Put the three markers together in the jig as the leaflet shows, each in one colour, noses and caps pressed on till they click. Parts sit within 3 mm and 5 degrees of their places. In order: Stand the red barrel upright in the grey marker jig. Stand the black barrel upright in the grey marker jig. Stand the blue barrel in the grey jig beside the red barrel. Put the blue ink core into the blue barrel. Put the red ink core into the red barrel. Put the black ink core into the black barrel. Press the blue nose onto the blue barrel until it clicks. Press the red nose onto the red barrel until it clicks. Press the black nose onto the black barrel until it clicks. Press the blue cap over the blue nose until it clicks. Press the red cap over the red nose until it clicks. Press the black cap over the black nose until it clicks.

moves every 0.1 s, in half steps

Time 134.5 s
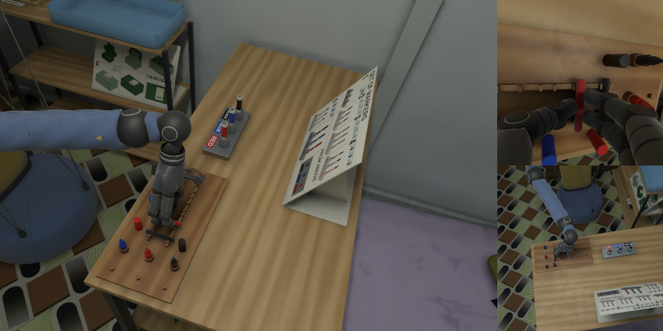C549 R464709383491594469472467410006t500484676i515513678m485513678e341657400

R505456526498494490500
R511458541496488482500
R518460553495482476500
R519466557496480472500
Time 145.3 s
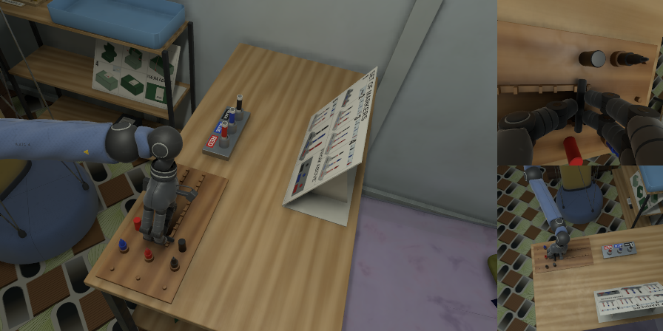C549 R461712373491595469472468410006t500485676i515514677m485514678e337658397

R499496503t500506498i500494499
R499490503m500494498
R499478503
R500468504
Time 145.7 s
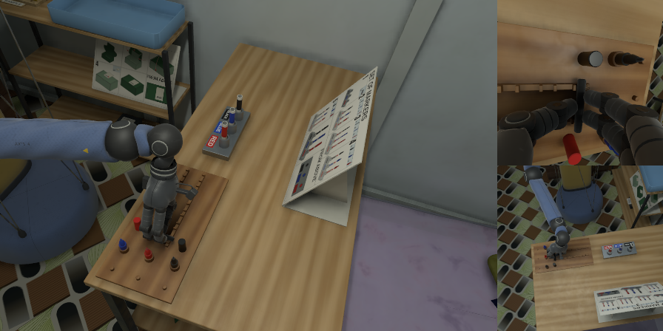C549 R461710373491595469472468410006t500485676i515514678m485514678e337658397

R502460516501498497500
R508456533502498493500
R518454559505496485500
R526458580510496475500
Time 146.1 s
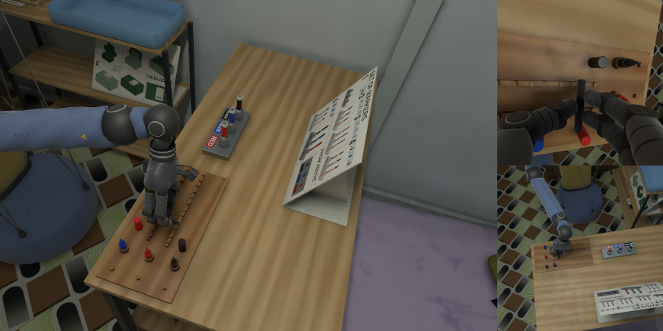C549 R464701382500596472472473408006t500485676i515514678m485514678e336659399

R530464591512496470500
R531466593511494466500
R527470590510494464500
R526472586512496463500
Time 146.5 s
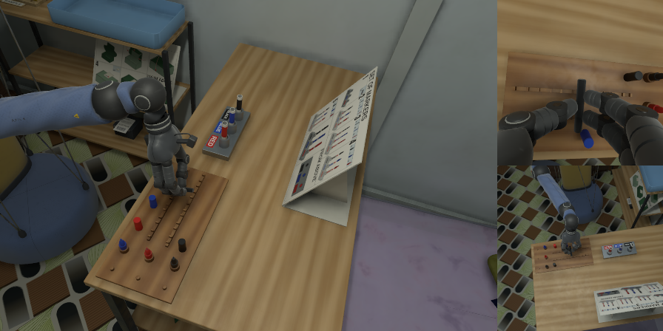C549 R471695401525595481470489405006t500485676i515514678m485514678e331665412

R527474584510498464500
R527476582509498462500
R524476581507498463500e457524555
R524476581505498462500e455522540
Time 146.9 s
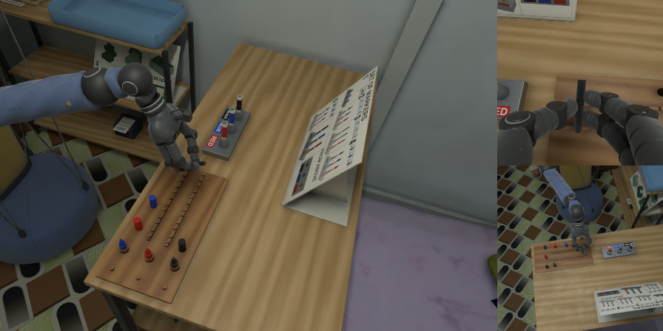C549 R478690419549586487470503405006t500485676i515514678m485513678e323671425

R525476578502498461500e458518524
R524480581502500461500e460516517
R527478582500500460500e464510501
R525478583496498461500e472508493
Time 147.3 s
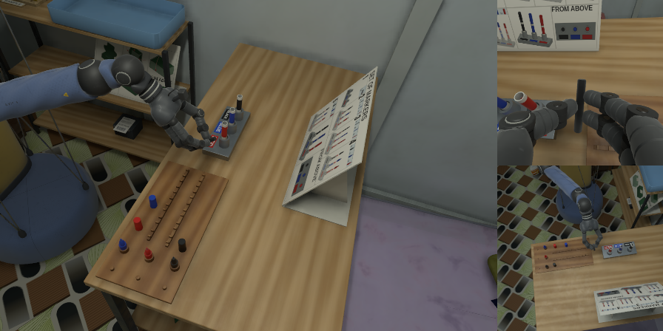C549 R484685435571569488473511404006t500485676i515514678m485513678e315674427

R527478582494498462500e481504494
R527478584492498460500e488504502
R527478584490498461500e495502510
R525480584488496462500e503502518
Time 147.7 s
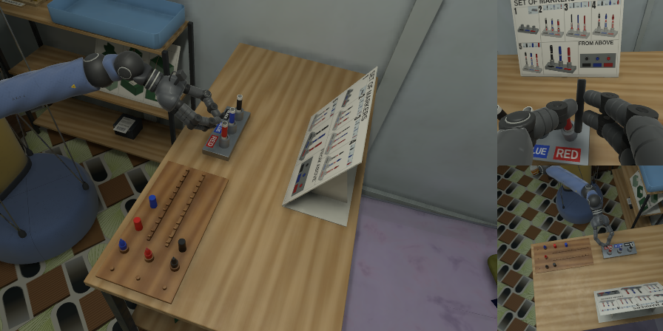C549 R491680453587547486478512403006t500485676i515514678m485513678e313675428

R528478586486496463500e508500522
R529480588487494464500e517498528
R530478591485494465500e525494531
R531478595485494465500e532492533
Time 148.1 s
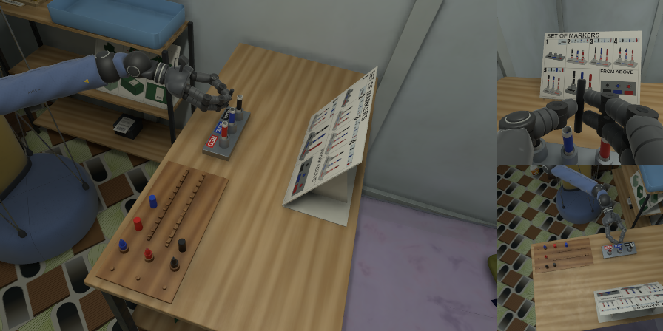C549 R498675471597521486484507402006t500485676i515514678m485513678e316674434

R535482600484492468500e541488536
R535492598484492470500e545486539
R527508577489492476500
R516528554493494488500t500507497i500495498m500495499
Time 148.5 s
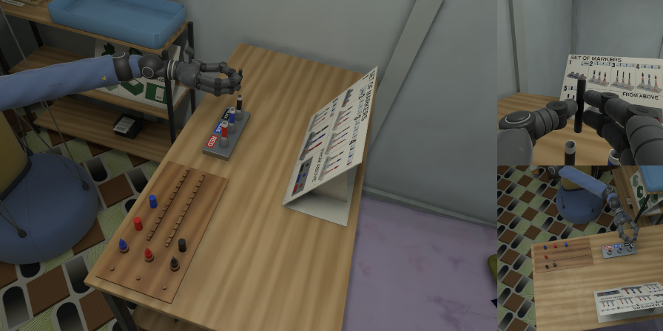C549 R505675489599501490490500401006t500485676i515514678m485513678e324672442

R507530525496498495500
R502522510
R499512503
hold
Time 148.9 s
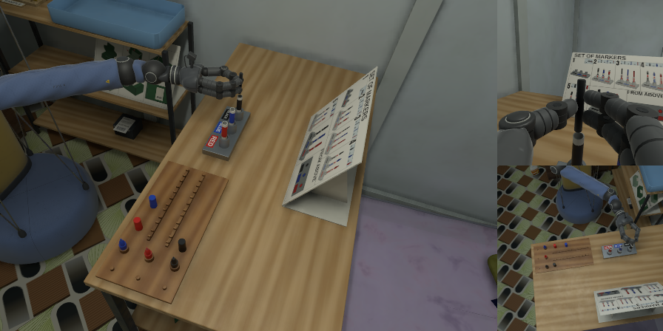C549 R505679491599500490490499401006t500485676i515514678m485514678e325671445

hold
hold
R500502500499500498500
R500508500499500496500
R500510500
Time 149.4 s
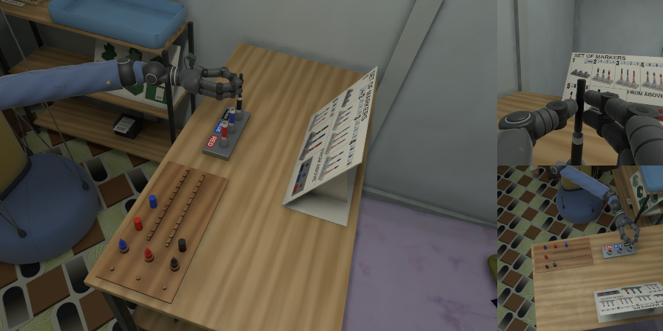C549 R506680491599499490490499401006t500485676i515514678m485514678e325671445

R500510500
R499508503
R499510503
R499512503
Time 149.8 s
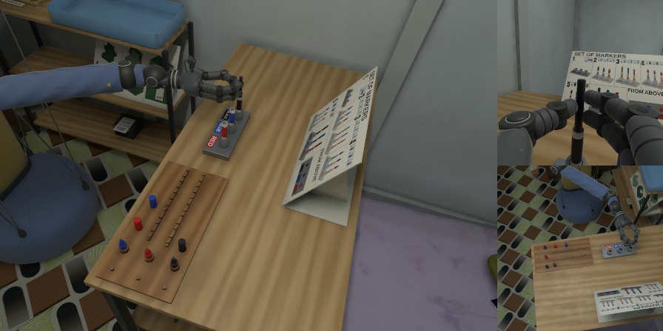C549 R506683491599498490490499400006t500485676i515514678m485514678e326671446

R498514501
hold
R499502503
R499498503
